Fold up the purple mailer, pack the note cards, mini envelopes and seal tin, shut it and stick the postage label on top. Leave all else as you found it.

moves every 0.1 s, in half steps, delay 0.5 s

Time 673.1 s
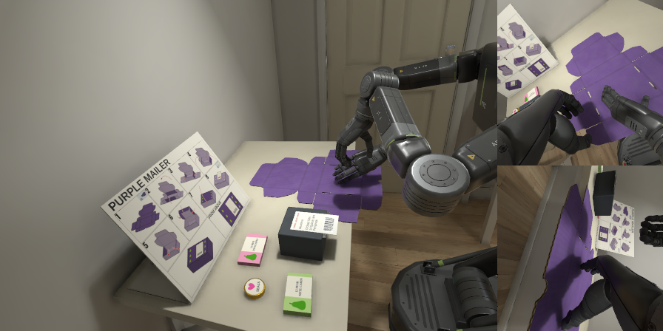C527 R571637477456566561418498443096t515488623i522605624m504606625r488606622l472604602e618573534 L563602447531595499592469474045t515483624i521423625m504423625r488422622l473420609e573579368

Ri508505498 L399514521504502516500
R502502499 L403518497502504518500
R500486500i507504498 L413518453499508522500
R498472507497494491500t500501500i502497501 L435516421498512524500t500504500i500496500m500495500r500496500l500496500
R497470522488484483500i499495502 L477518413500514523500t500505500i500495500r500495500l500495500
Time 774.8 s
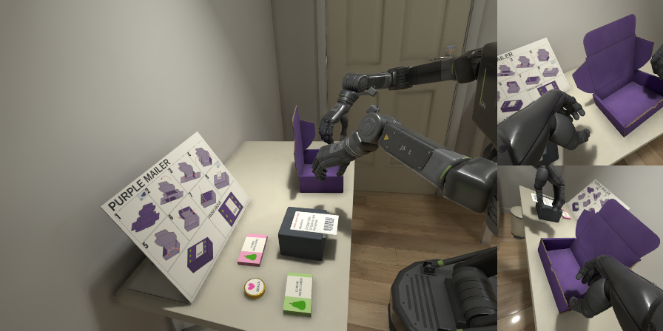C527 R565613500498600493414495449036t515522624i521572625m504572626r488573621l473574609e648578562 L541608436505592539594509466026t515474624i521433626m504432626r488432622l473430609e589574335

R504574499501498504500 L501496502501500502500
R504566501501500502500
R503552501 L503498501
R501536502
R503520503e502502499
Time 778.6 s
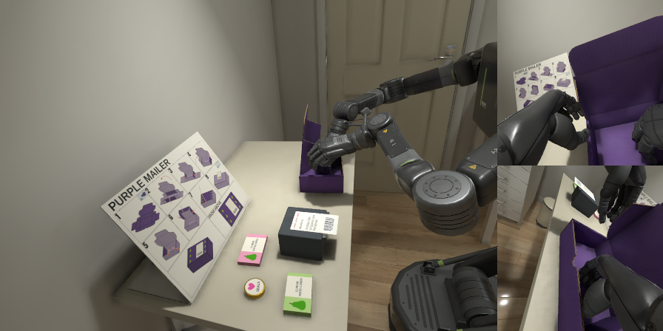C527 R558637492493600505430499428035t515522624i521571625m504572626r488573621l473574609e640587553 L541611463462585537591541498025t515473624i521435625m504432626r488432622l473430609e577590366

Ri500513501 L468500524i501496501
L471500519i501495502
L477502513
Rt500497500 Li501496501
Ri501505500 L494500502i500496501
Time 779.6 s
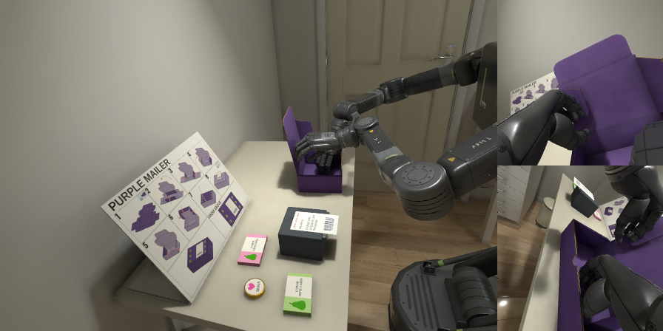C527 R558637493493600505430499428040t516521624i520578626m504572626r488573621l473574609e640587553 L531611475452581535585553494025t515473624i522434625m504433625r488432622l473430609e575591377

Rt500517497i500490499 L510498492
Rt501513497m500498499 L527498480i500497501
Rt499489502i501496500m500503500 L538498469501498496500m500500501
Ri501496501 L534498460503498490500i499498500
L524496466503498486500
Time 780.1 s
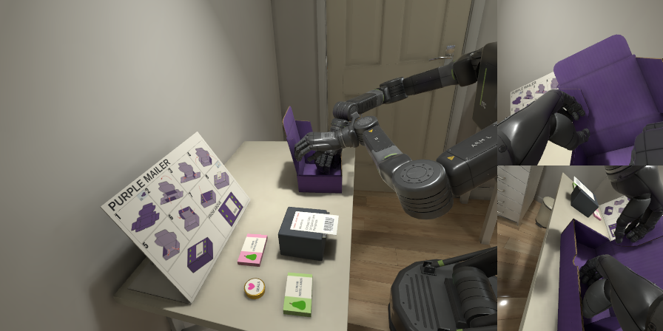C527 R558637493493600505430499429035t515524624i520578625m504570625r488573621l473574609e640587553 L531611475452581535585553493025t515473624i521433625m504433625r488432622l473430609e575590377

Rt500492501i501495500 L510498480
Rt500494501i501494500 Li500501500
Rt500495501 L501500502
R501498502500500500500t500495501i501494500 L501498502
Rt500495501i501494500
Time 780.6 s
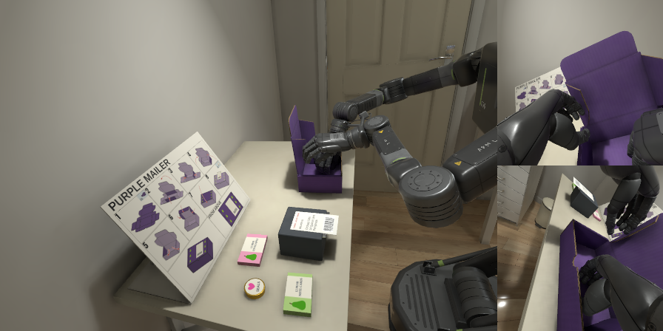C527 R557637492492600505430498429033t515525624i521575626m504572625r488573621l473574609e640588553 L538610467456583536588548495027t515473624i521431626m504433626r488432622l473430609e576591370

Ri500496499 Li501501499
Ri500501500
Ri499503500
hold
Rt501500500
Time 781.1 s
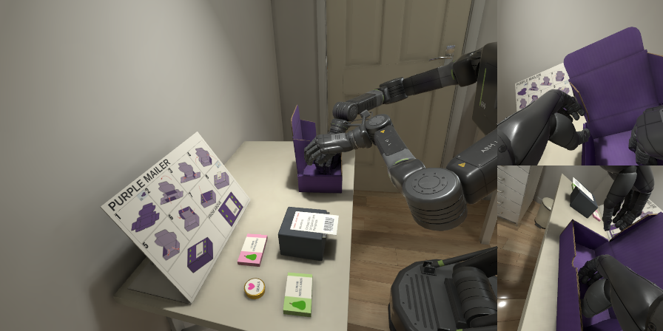C527 R557637492492600504430497429036t515520625i522570626m504572625r488573621l473574609e640588553 L538611466458583535588547496026t515473624i520432626m504433626r488432622l473430609e577591369

R504506501i500501500 L499498475505498485500i500500501
R508514504501500497500t501502500 L495496432512496457500
R510518505503500497500t501502500 L500492406516498450500
Rt501501500 L515492405513504466500e534462394
R507504502 L510496409502506482500t500506500i500495500m500494500r500495500l500495500
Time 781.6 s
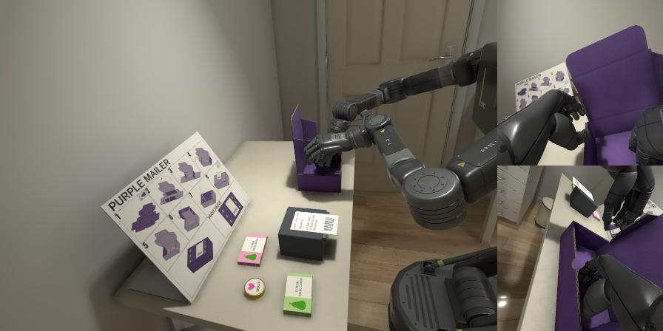C527 R557637492492600505430498429038t515519625i521571626m504572625r488573621l473574609e640588553 L538610466458583536588547496026t515473624i521433625m504433626r488432622l473430609e577590369

R508476504 L484498402490506491500t500511500i500489499m500489499r500489500l500490500
R510438503 L460498395485506493500t500516500i500484500m500485500r500488500l500484500
R513398500t500501500 L452496392483506493500t500518500i500483500m500483500r500486500l500483499
R529390509495504504500 L454496389483506493500t500518500i500482500m500482500r500483500l500484497
R548400534487510511500e559464551 L453496387481506494500t500513500r500485500l500490497
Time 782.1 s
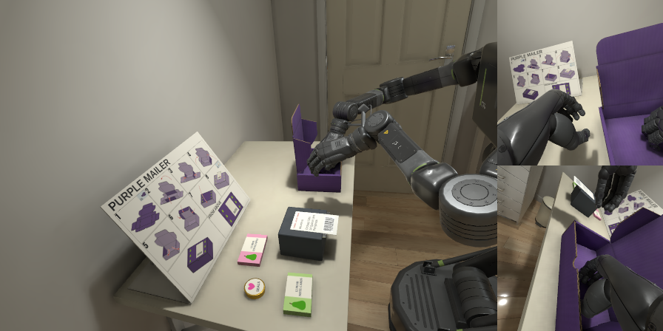C527 R558637493493600506430499429037t515521625i520573625m504572625r488573621l473574609e640588553 L540610446483589543598520498028t515474624i521432626m504432626r488431622l473429609e583583347

R560430566482514515500t499495500i500505500m500506501r500505500l500506500e595478563 L454498391482506496500
R557456594481512518500t499490500i500510500m500510501r500509500l500510500e618492562 L455498393482506496500
R548484610481506518500i500509500e622498550 L455500393482506496500m500499500
R538496622483502517500e618494538 L452498390482506496500
R532502624485500516500 L454498389482506496500
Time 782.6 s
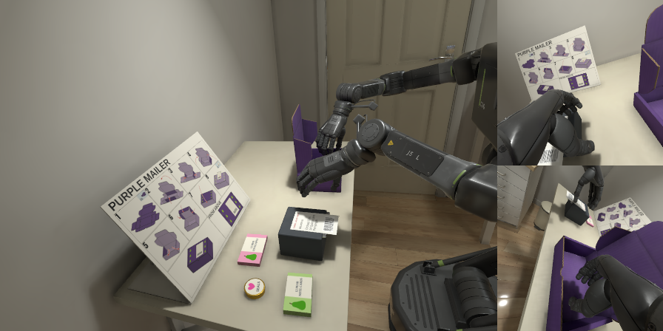C527 R563616495490599503428495431036t516521625i521572626m504572625r488573621l473574609e645579560 L529610417491595530599512490077t515499624i521407626m504407625r487408622l472406607e595572330

R530504625486500516500 L454498389482506496500
R525502597490500512500 L454500391482506496500
R512500551 L455502393482508496500
R502498512499500503500 L462518412484508497500
R499500498 L475544441489504500500
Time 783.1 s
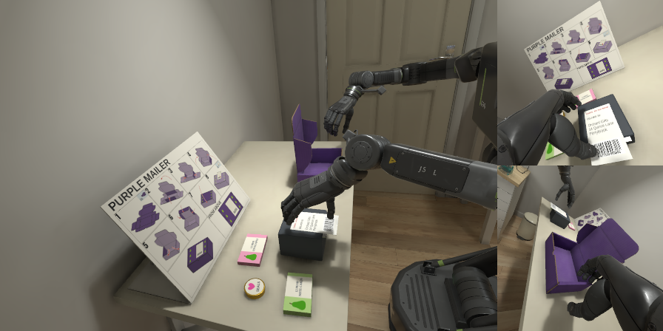C527 R574610520476596489426475437055t514512625i521582626m504581626r488582621l473584609e670578571 L518610391496599517598507484082t515502624i521405625m504405625r487404622l472404606e601567324

L487570469492502501500
L496582489e499510503
L502568499
L503534501
hold
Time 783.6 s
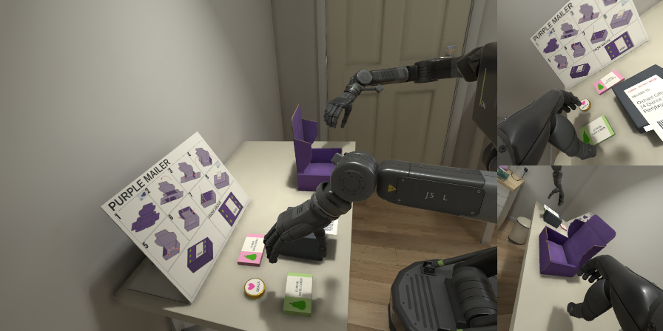C527 R577610536469594483429465439055t514512625i521582626m504582626r488582621l473584609e684577573 L507615363500600502597500477082t515502624i521405625m504405625r487404622l472404606e601567323

hold
hold
hold
R503500501 L503498501
hold
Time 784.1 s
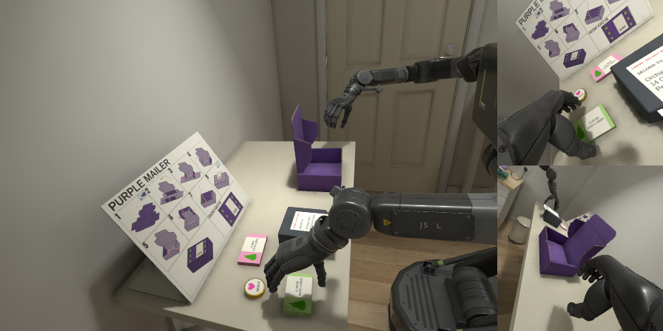C527 R577610536469594484428466439055t514512625i521582626m504582626r488582621l473584609e684577573 L506628361500600500597500477082t515502624i521405625m504405625r487404622l472404606e601569324

R503500501
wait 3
L502518499
L502538499
L503546501
L500536500
L502520499
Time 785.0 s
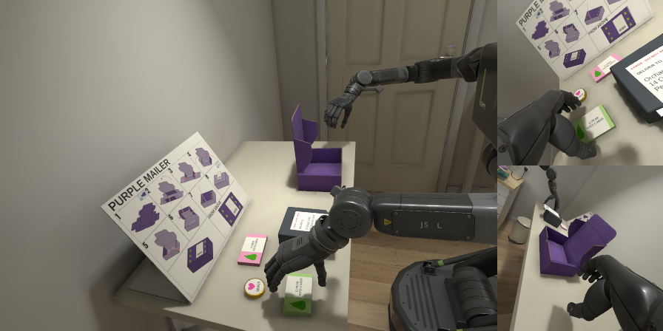C527 R577611536469594484428466439055t514512625i521582626m504582626r488582621l473584609e684578573 L506628362500600500597500477082t515502624i521405625m504405625r487404622l472404606e601569324

hold
hold
Lt500497500i500503500m500503500r500502500l500511503
Lt500492500i500509500m500508500r500508500l500516503
Lt500488500i500512500m500512500r500512500l500517502
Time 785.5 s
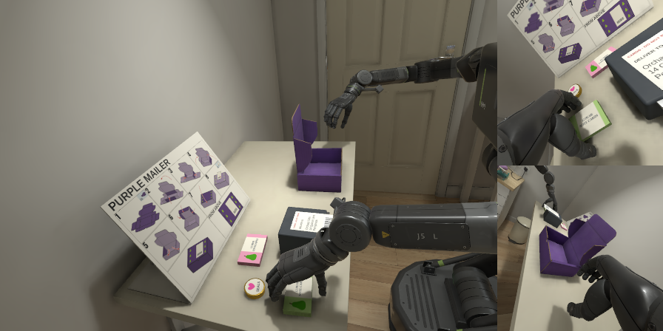C527 R577611536469594484428466439055t514512625i521582626m504582626r488582621l473584609e684578573 L506637361500600500597500477082t515502624i521405625m504405625r487404622l472404606e600571325

Lt500489500i500512500m500512500r500511500l500506500
Lt500489500i500512500m500512500r500512500l500504500
Lt500490500i500505500m500505500r500506500
Lt501500500i499500500m500499500r500506500l500501500
Lt500494500i500501500m500499500r500501500
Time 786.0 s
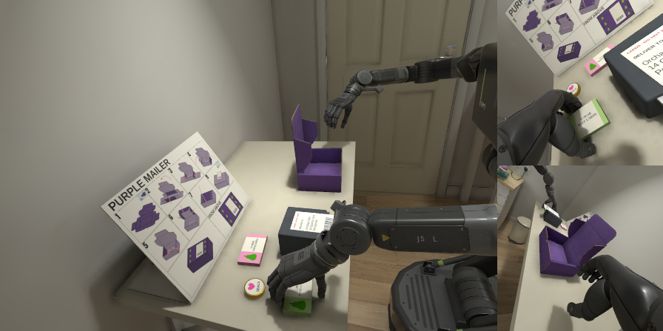C527 R577611536469594484428466439055t514512625i521582626m504582626r488582621l473584609e684578573 L506637362500600500597500477067t515495624i521413625m504412625r487412622l472419609e600571325

Lt500489499i500505499m500502499
Lt500486498i500506499m500503499
hold
Lt500486499i500508500m500505500l500502500
Lt499487499i500509500
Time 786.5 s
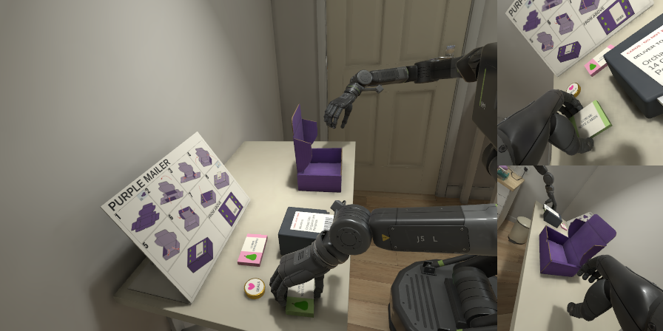C527 R577611536469594484428466439055t514512625i521582626m504582626r488582621l473584609e684578573 L506637362500600500597500477056t515490625i521419625m504419625r487421622l473422609e600571325

hold
hold
hold
hold
hold
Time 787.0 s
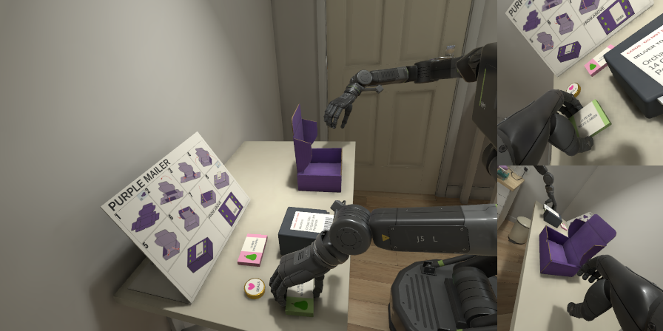C527 R577611536469594484428466439055t514512625i521582626m504582626r488582621l473584609e684578573 L506637362500600500597500477053t515488624i521420626m504420626r487420622l473423609e600571325

L500458500
L500416500
L502392499
L506398504
L512416521
L522436543
L536464570500502500500
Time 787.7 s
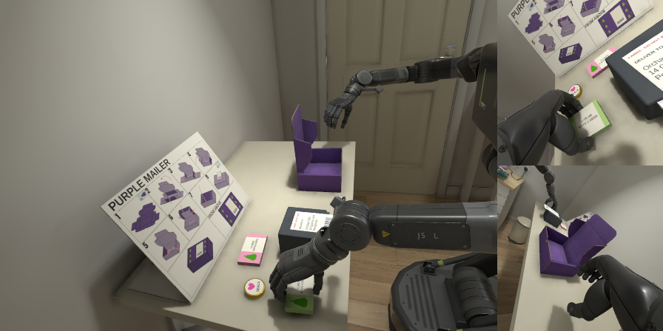C527 R577611536469594484428466439055t514512625i521582626m504582626r488582621l473584609e684578573 L506629361500600500597500477053t515488624i521420626m504420626r487420622l473424609e601569324

L547484594
L553496606500504500500
L554498608e480502516
L556500607
L556498607501502497500
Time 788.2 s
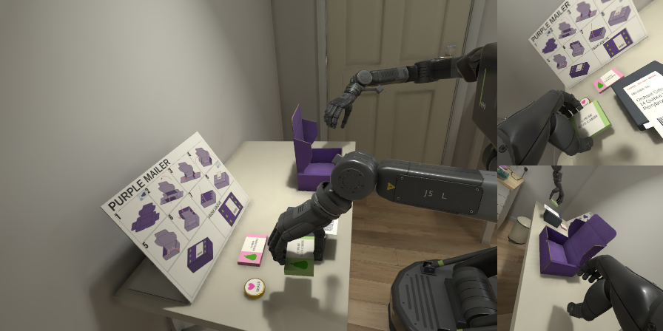C527 R577611536469594484428466439055t514512625i521582626m504582626r488582621l473584609e684578573 L510611370499600500597501477053t515488624i521420626m504420626r487420622l473424609e601566323

L553500606501504497500
L551498605500504500500
L553498604500504500500
L555498606
L555498606500502500500
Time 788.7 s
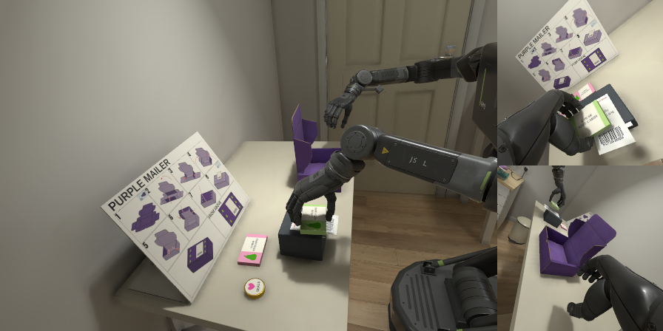C527 R577611536469594484428466439055t514512625i521582626m504582626r488582621l473584609e684577573 L524610397500600500597500475053t515488624i521420626m504420626r487420622l473424609e595568328

L553498606500504500500e450514580
L554496608e452510585
L555496606e455512593
L556498603500502500500e461514599
L556500603e467512603
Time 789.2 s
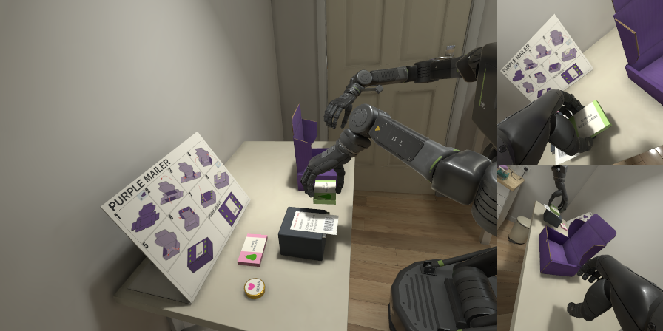C527 R577611536469594484428466439055t514512625i521582626m504582626r488582621l473584609e684577573 L537611425500600500596500472053t515488624i521420626m504420626r487420622l473424609e584573342

L551498601
L544502599
L509508595
L475516590
L456528571
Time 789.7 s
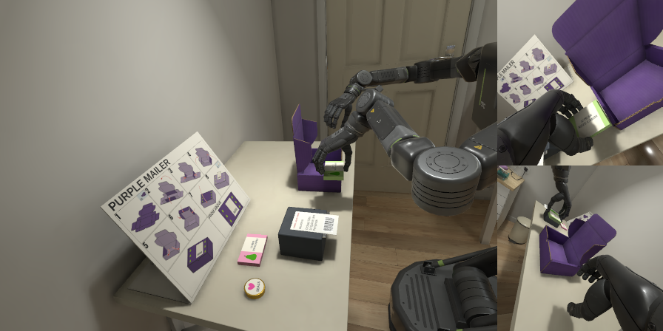C527 R577611536469594483428466439055t514512625i521582626m504582626r488582621l473584609e684577573 L551610453500600500595500470053t515488624i521420626m504420626r487420622l473424609e573576367

L458536549e502508542
L475528524
hold
hold
hold
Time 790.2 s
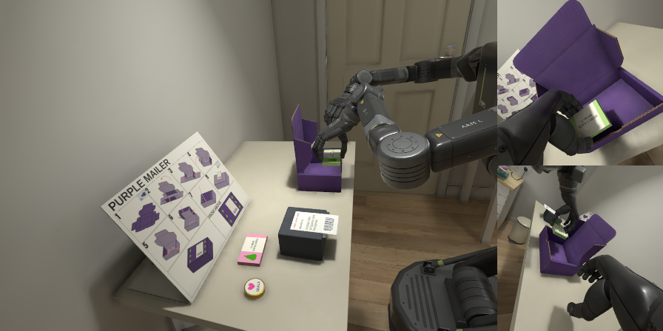C527 R577611536469594483428466439055t514512625i521582626m504582626r488582621l473584609e684577573 L551614477500600499595500470053t515488624i521420626m504420626r487420622l473424609e570579391

hold
L499498498
L497514499
L494540500
L491562499
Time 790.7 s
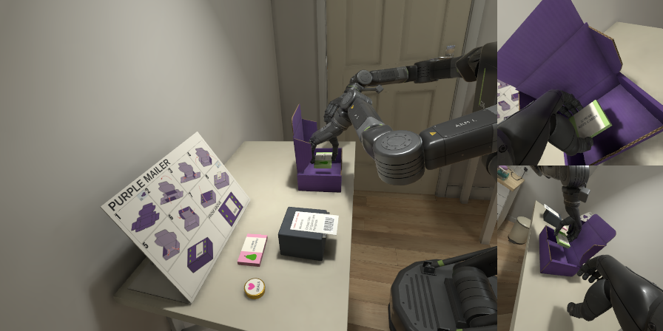C527 R577611536469594483428466439055t514512625i521582626m504582626r488582621l473584609e684577573 L548618481500600500595500470053t515488624i521420626m504420626r487420622l473424609e570579394

L489568500
L492558501
L497546499
L501528497e503508501
L501510497
hold
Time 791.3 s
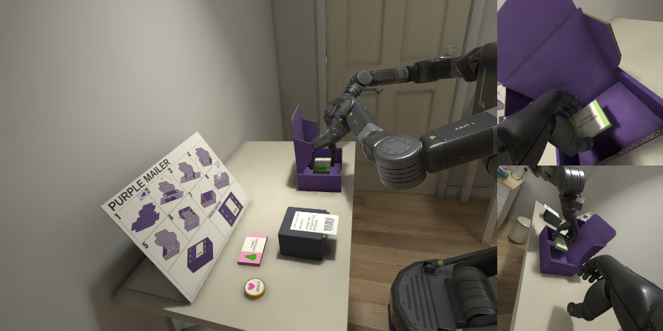C527 R577611536469594483428466439055t514512625i521582626m504582626r488582621l473584609e684577573 L547626481500600500595500470053t515488624i521420626m504420626r487420622l473424609e571583394

hold
hold
hold
L500498494
hold
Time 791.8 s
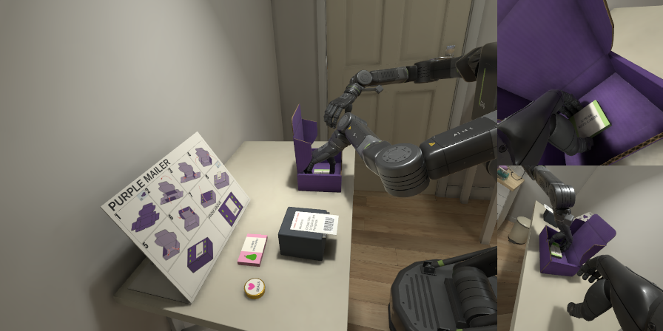C527 R577611536469594483428466439055t514512625i521582626m504582626r488582621l473584609e684577573 L546636481500600500595500470053t515488624i521420626m504420626r487420622l473424609e573588394

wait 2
Lt500490499i500506499m500503499
Lt500497500i500502500m500501500r500501500
Lt500501500i500499500m500499500r500499500l500499500
Lt500501500i500498500m500498500r500498500l500498500
Lt500501500i500498500m500498500r500497500l500497500
Lt500502500i500498500m500497500r500497500l500497500
Lt500505500i500494500m500494500r500494500l500493500
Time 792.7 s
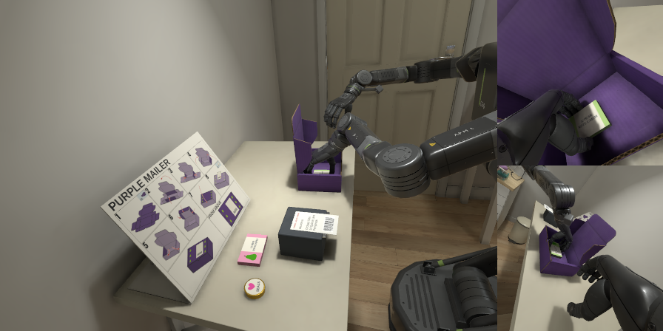C527 R577611536469594483428466439055t514512625i521582626m504582626r488582621l473584609e684577573 L545636481500600500595500470054t515489624i521420626m504420626r487420622l473424609e573588393

Lt500505500i500493500m500493500r500493500l500490500
Lm500495500r500495500
hold
Ll500498500
Ll500498499
hold
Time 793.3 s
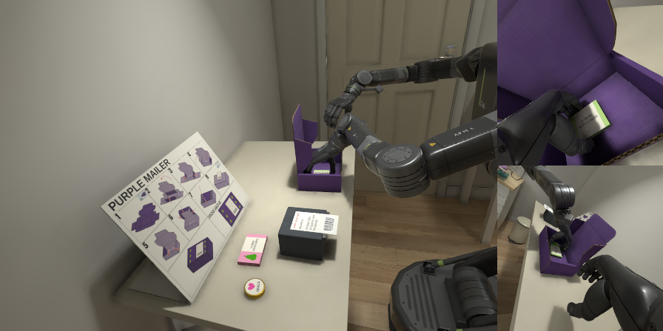C527 R577611536469594483428466439055t514512625i521582626m504582626r488582621l473584609e684577573 L545636481500600500595500470064t515493624i521415626m504414626r487414622l473417609e573588393

hold
L501492497
L509462495
L516426492
L524406489
